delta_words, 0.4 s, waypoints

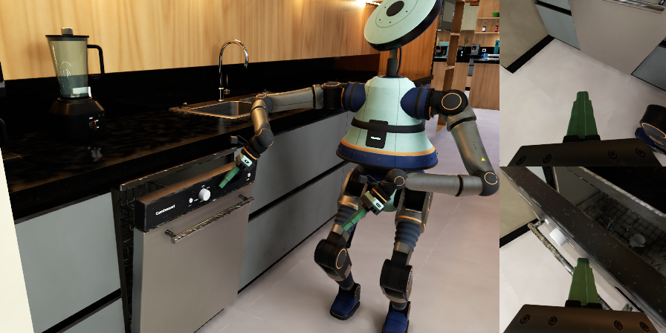R -96 507 1398, -66 74 -7, -11 1 99, 0. L 329 602 1248, -68 73 -5, -7 0 100, 0. Camera 1288, 0 30 95, 100 -1 0

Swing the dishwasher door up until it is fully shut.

R left 64 up 13 away 46 cw 3 open 1 L right 0 tipaway 0 open 1
